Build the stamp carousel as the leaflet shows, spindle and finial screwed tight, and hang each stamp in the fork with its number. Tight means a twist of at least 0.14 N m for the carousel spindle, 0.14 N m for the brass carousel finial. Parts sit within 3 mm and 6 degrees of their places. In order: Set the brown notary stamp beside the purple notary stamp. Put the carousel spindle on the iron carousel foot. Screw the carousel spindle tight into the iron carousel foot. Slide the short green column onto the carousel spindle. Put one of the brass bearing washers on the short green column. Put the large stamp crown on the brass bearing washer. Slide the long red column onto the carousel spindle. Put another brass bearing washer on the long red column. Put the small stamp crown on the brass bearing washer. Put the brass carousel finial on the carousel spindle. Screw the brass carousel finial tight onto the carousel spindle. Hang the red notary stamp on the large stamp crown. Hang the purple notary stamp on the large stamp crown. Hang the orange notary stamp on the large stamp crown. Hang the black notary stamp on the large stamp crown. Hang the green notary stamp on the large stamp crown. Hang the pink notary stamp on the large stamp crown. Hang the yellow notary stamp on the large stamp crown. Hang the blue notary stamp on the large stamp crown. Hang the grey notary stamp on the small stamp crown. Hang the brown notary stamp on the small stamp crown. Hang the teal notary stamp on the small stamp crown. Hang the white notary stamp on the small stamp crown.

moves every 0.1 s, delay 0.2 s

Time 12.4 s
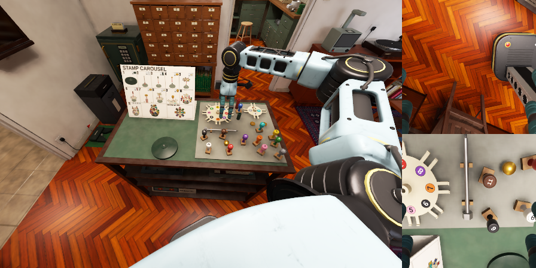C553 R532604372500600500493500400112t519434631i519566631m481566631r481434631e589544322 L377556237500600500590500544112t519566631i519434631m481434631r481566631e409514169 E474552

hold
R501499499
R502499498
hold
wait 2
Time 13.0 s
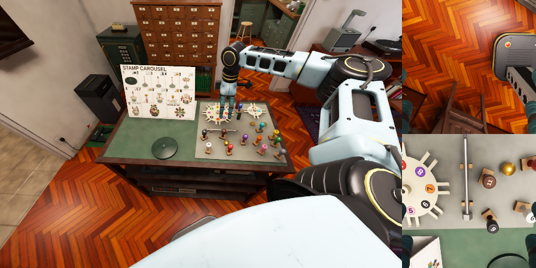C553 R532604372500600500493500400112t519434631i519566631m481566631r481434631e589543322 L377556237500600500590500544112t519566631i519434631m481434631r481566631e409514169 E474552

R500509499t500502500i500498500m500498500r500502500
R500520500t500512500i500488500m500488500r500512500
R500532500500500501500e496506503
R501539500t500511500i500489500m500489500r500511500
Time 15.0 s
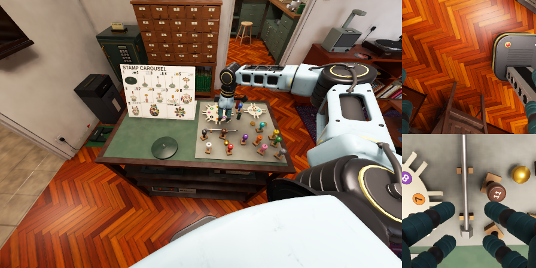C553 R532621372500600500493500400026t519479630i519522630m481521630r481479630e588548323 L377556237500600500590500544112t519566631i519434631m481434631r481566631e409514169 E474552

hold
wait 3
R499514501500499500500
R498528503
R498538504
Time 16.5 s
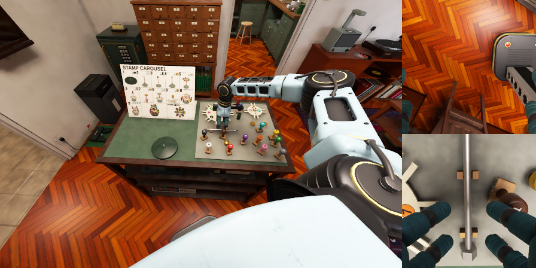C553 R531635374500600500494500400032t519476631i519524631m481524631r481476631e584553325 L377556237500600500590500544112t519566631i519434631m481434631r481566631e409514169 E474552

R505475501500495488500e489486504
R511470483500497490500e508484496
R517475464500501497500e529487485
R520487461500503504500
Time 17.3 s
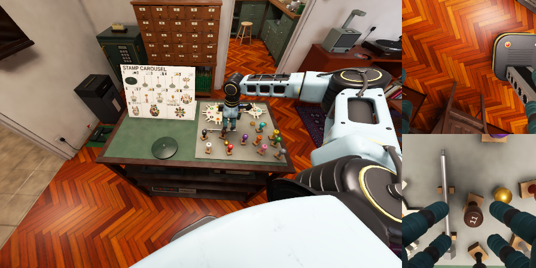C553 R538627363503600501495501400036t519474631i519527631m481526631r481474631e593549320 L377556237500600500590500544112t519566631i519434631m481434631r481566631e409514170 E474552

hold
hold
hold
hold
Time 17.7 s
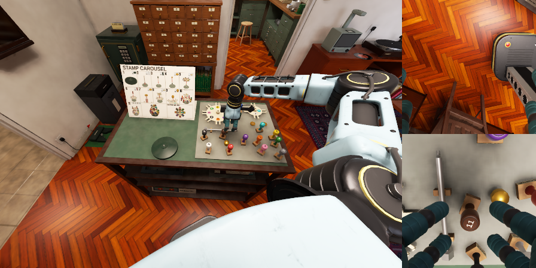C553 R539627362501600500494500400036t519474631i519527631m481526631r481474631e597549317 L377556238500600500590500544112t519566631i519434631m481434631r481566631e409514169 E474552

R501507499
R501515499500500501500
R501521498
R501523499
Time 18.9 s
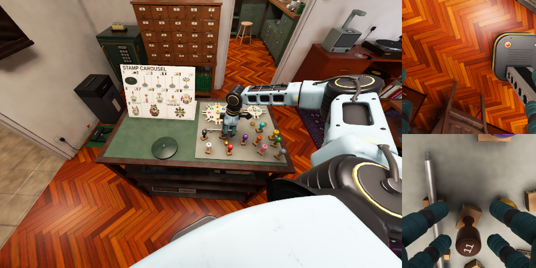C553 R539638362500600500494500400036t519474631i519527631m481526631r481474631e595553319 L377556237500600500590500544112t519566631i519434631m481434631r481566631e409514169 E474552

Rt500505500i500496500m500495500r500505500
Rt500504500
Rt500503501i500497501m500496501r500504501
Rt500503500i500496500m500501500r500499500
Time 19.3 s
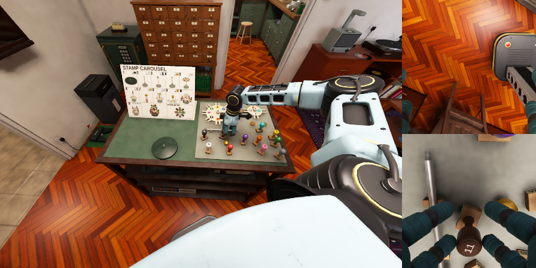C553 R539638362500600500494500400025t519480631i519521630m481520631r481480631e595553319 L377556237500600500590500544112t519566631i519434631m481434631r481566631e409514169 E474552

Rt500503500i500496500
Rt500502499i500497499m500495498r500505498
Rt500504498i500493497m500490497r500511497
Rt500506498i500490497m500486496r500514496
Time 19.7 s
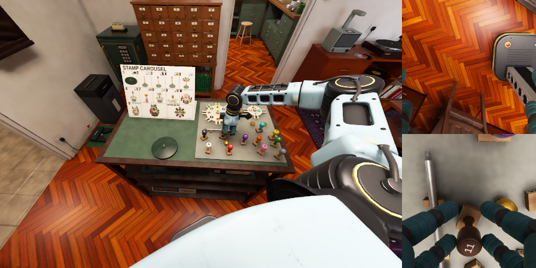C553 R539638362500600500494500400018t519483631i519518631m481520631r481480631e595553319 L377556238500600500590500544112t519566631i519434631m481434631r481566631e409514169 E474552

hold
Ri500495498
Ri500498499
Rt500495502i500507503m500498500r500502500
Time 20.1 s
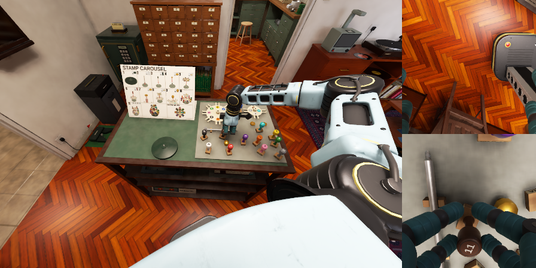C553 R539638362500600500494500400004t519488629i519509628m481518631r481482631e595553319 L377556237500600500590500544112t519566631i519434631m481434631r481566631e409514169 E474552

Rm500497500r500503500
Ri500507503
Rm500495500r500505500
hold
Rm500494499r500506499
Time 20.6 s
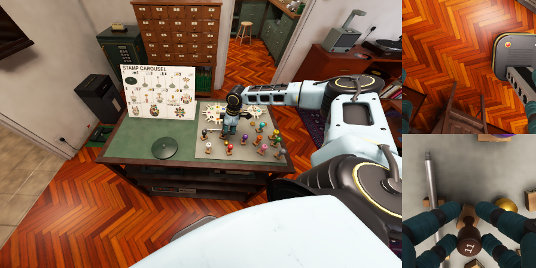C553 R539638362500600500494500400014t519484631i519514630m481519631r481481632e595553319 L377556238500600500590500544112t519566631i519434631m481434631r481566631e409514169 E474552

hold
Rr500507498
Rm500493498r500508498e502512497
Re506521494
R501501499m500492498r500509497e506526493
Re505528492
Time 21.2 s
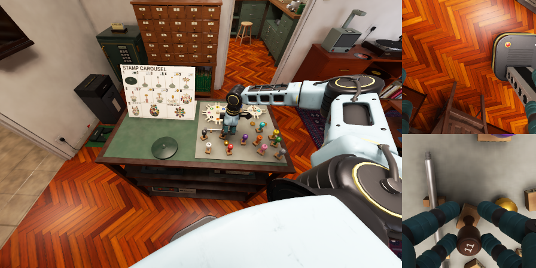C553 R539638362500600500494500400015t519484631i519515631m481519632r481481632e595553319 L377556238500600500590500544112t519566631i519434631m481434631r481566631e409514169 E474552

Rr500509497e504527492
Rm500491497r500509497e502528492
Rm500490497r500510497e500529492
Re499529491
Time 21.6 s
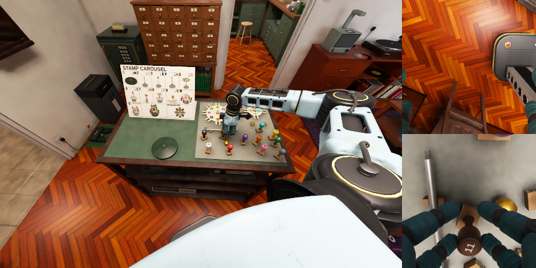C553 R539638362500600500494500400015t519484631i519515631m481519632r481482632e597562316 L377556238500600500590500544112t519566631i519434631m481434631r481566631e409514169 E474552

Rm500489496e498530490
Rr500511496e496533489
Re493536488
Rm500488496r500512496e489540486
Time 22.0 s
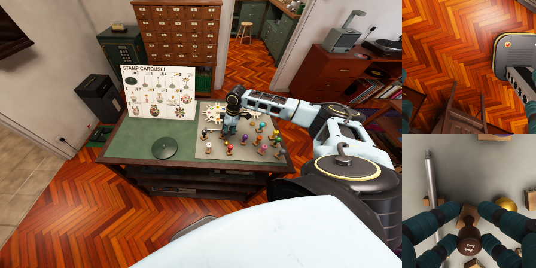C553 R539638362500600500494500400015t519484631i519515631m481518632r481482632e597572313 L377557238500600500590500544112t519566631i519434631m481434631r481566631e409514169 E474552

R501500499e484543484
Rm500488495r500512495e479545482
Rm500487495r500513495e473545481
R502501499e467545481
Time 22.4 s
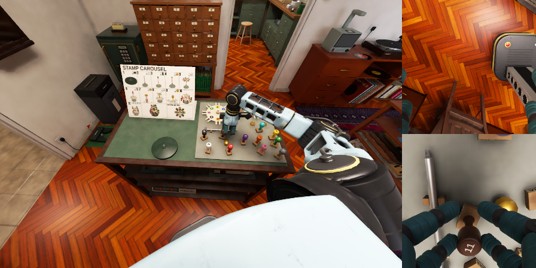C553 R539638362499600500495500400015t519484631i519516631m481518632r481482632e594584309 L377556238500600500590500544112t519566631i519434631m481434631r481566631e409514169 E474552

Re468537483
R502501498m500486495r500514495
hold
Rm500485495r500515495
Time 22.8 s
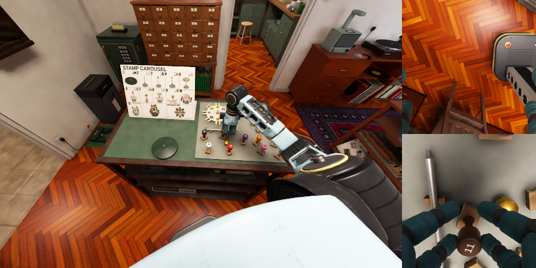C553 R539638362499600500494500400015t519484631i519516631m481518631r481482631e584599303 L377556238500600500590500544112t519566631i519434631m481434631r481566631e409514169 E474552

hold
Rm500485494
Rm500484494r500516494
R501497500
R501488500e503495505
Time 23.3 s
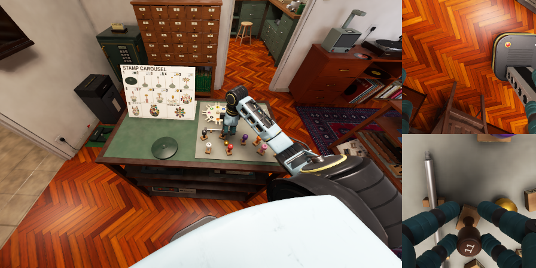C553 R539638362500600500494500400015t519484631i519516631m481518631r481482632e582601301 L377556238500600500590500544112t519566631i519434631m481434631r481566631e409514169 E474552

R502477498r500517494e509487509
R504465495m500483494e517479511
R512459486e530471508
R525461473r500518493e551460496
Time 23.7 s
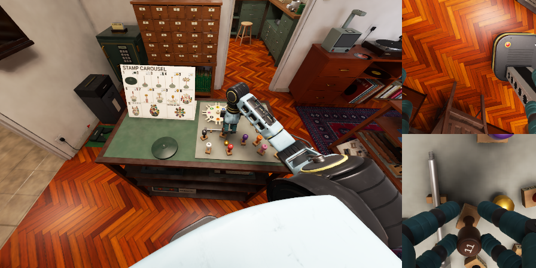C553 R539633362500600500494500400015t519484631i519516631m481518631r481482632e583600303 L377556238500600500590500544112t519566631i519434631m481434631r481566631e409514169 E474552

R538468458m500482493e568445482
R544473449r500519493e569442468
R543481447e555459457
R538496451m500481493e537482451
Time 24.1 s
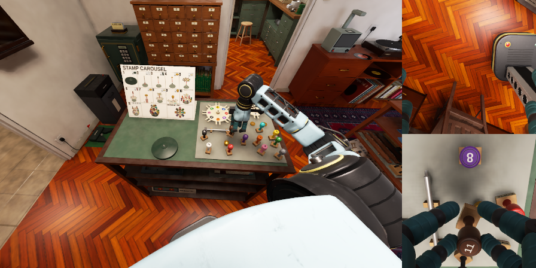C553 R548621353500600501494501400016t519484631i519516631m481518631r481482631e599587302 L377557237500600500590500544112t519566631i519434631m481434631r481566631e409514169 E474552

R533513459r500519492e522502450
R524530471r500520492
R516539482m500480492
R509540491
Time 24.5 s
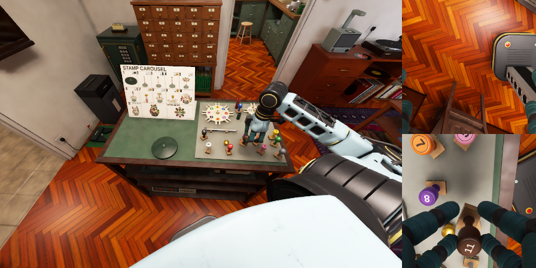C553 R560621337499600501494501400016t519484631i519516631m481518632r481482631e614579286 L377556238500600500590500544112t519566631i519434631m481434631r481566631e409514170 E474552

R505534496r500521492
R502521498
Rm500479491r500521491
hold
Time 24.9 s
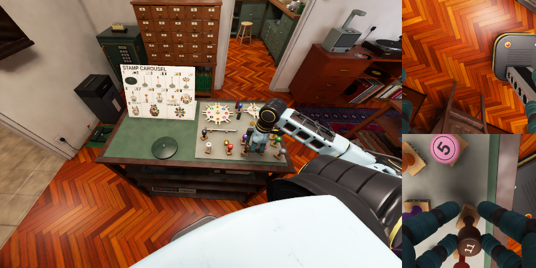C553 R563633334500600500494500400016t519484631i519516631m481518632r481482632e615582278 L377556238500600500590500544112t519566631i519434631m481434631r481566631e409514170 E474552

Rr500522491
Rm500478491
hold
R501503499
R501506499m500477490r500523490
R502508499
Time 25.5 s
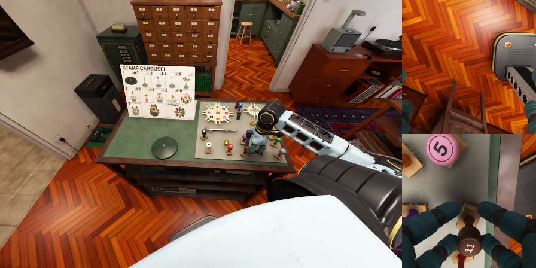C553 R563635334500600500494500400016t519484631i519516631m481518632r481482632e615582278 L377556238500600500590500544112t519566631i519434631m481434631r481566631e409514170 E474552

R501507500t500497501i500503501m500480491r500520491
R501505500t500489500i500512500m500488493r500511493
Rm500490493r500509493
Ri500509500m500492494r500508494
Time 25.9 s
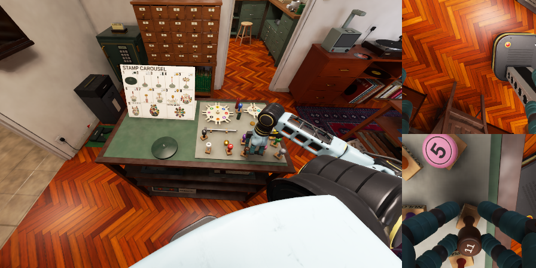C553 R564637334500600500494500400016t519483631i519516631m481518631r481482632e615582277 L377556238500600500590500544112t519566631i519434631m481434631r481566631e409514170 E474552

R500500499m500494495r500507495
Rm500495497r500505497
Rm500497498r500504498
Rm500498499r500502499
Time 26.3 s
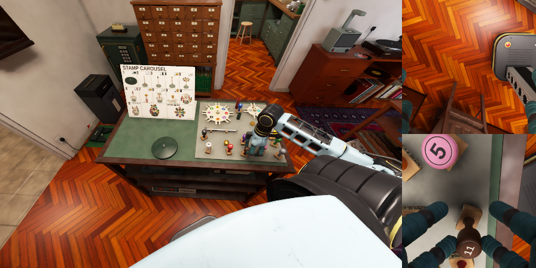C553 R564638334500600500494500400037t519473631i519526631m481518629r481481629e615582277 L377556238500600500590500544112t519566631i519434631m481434631r481566631e409514170 E474552

Rm500499500r500501500
Rm500501501r500499501
Rm500502502r500498501
Rm500503502r500497501
Rm500505502r500495502
R500497499m500506501r500494502
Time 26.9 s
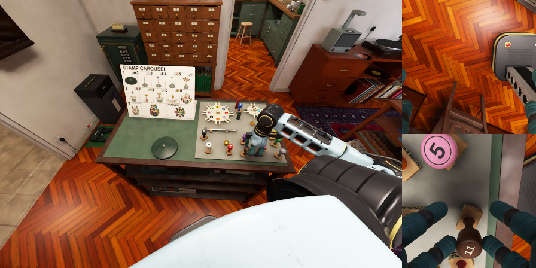C553 R564638334500600500494500400038t519473631i519527631m481520629r481480629e615582277 L377556238500600500590500544112t519566631i519434631m481434631r481566631e409514170 E474552

R501488499m500505501
R499478501500501500500i500498499m500499500r500500501
R494471504500507500500t500504499i500492498m500492499r500507499
R485469511500516500500t500501500i500499500m500499500r500501500
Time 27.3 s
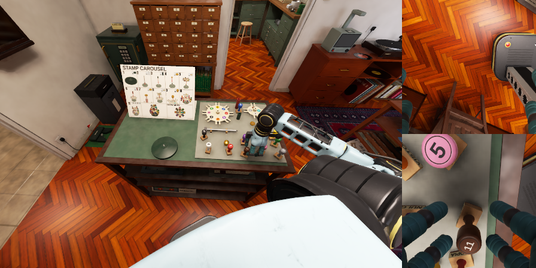C553 R564637334500600500494500400038t519473631i519527631m481526631r481475631e615582277 L377556238500600500590500544112t519566631i519434631m481434631r481566631e409514170 E474552

R472470520500527500500t500505499i500492498m500493498r500507498
R463473530500533500500t500500501i500501501m500501501r500499501e484484554
R461481538500530500500t500501501m500502501r500498501e473495555
R460487544500522500500e462511551
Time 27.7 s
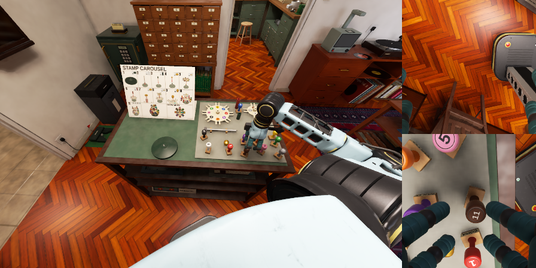C553 R559627338500600500479500402032t519475630i519523630m481522630r481478630e614580285 L377556238500600500590500544112t519566631i519434631m481434631r481566631e409514170 E474552

R459498550500508501500e453517548
R457508556501491501500r500499500
R460518557501477501500i500501500
R465525554502467500500
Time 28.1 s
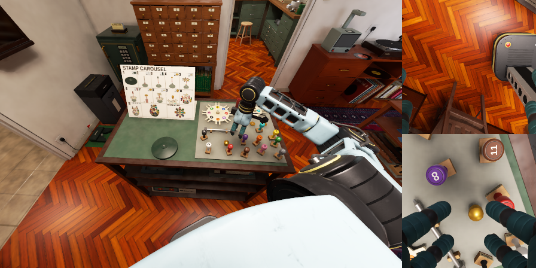C553 R546622351501600499452499412031t519476631i519523631m481523631r481477631e602581303 L377556238500600500590500544112t519566631i519434631m481434631r481566631e409514169 E474552

R475528542502468500500
R484530529502475500500
R492524515502484500500
hold
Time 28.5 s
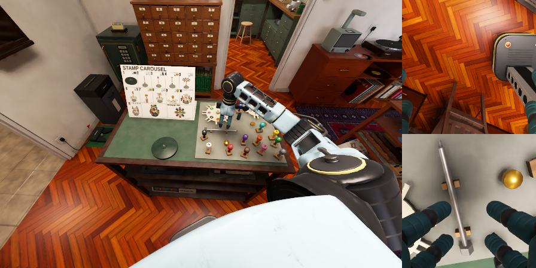C553 R534630370501600498481498402032t519476631i519524631m481524631r481476631e585586314 L377557237500600500590500544112t519566631i519434631m481434631r481566631e409514169 E474552

R499506502
R500502500
hold
hold
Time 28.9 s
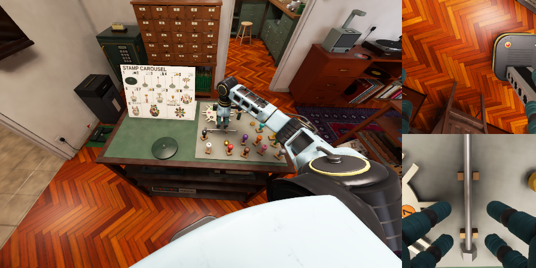C553 R532636374501600499494499400032t519476631i519524631m481524631r481476631e581586316 L377557237500600500590500544112t519566631i519434631m481434631r481566631e409514169 E474552

hold
R501501499t500502500i500499500m500498500r500502500
R501509499500500501500t500503499i500496499m500496499r500504499
R501519499t500507498i500490498m500490497r500510497
R501527499t500503499i500497499m500496499r500504499
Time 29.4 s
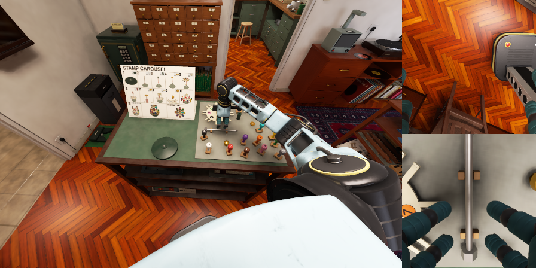C553 R531636374501600500495500400032t519476631i519524631m481524631r481476631e581587316 L377557237500600500590500544112t519566631i519434631m481434631r481566631e409514169 E474552

R501530499501500501500t500506499i500492498m500491498r500509498
R501527499t500498501i500503501m500504501r500496501
R501521499
R500512499t500496501m500506502
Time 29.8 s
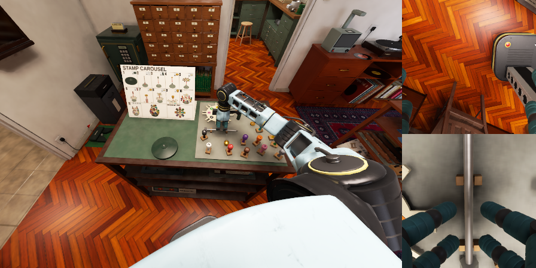C553 R532644374500600500495500400020t519482630i519518630m481517630r481483630e580589315 L377557237500600500590500544112t519566631i519434631m481434631r481566631e409514169 E474552

R500506499m500503501r500497501
hold
Rt500505500i500496500m500495500r500504500
Rt500505500r500504500
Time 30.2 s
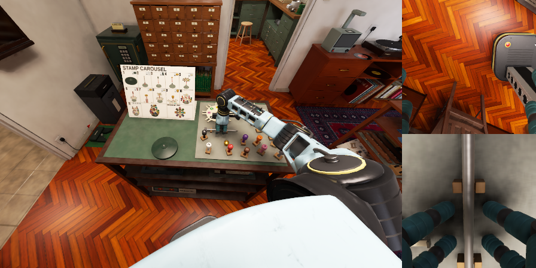C553 R531650374499600500495500400025t519479631i519521631m481521631r481479630e579590314 L377557237500600500590500544112t519566631i519434631m481434631r481566631e409514169 E474552

Rt500505500r500504500
Rt500505500i500496500m500495500r500504500
Rt500505500i500496500m500495500r500504500
Rt500505500i500496500r500504500
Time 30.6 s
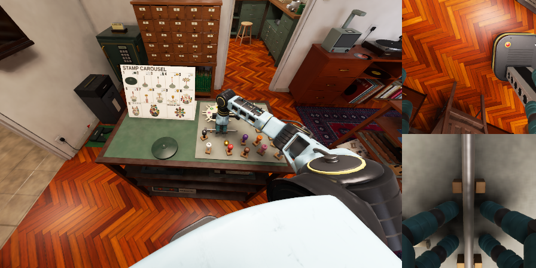C553 R531650374499600500495500400017t519484631i519517631m481517631r481482631e579590314 L377557237500600500590500544112t519566631i519434631m481434631r481566631e409514169 E474552

Rt500505500i500496500m500495500r500504500
Rt500505500i500496500m500495500r500504500
Rt500499500i500496500m500500501r500504500
Rt500499499i500501500m500501499r500504500
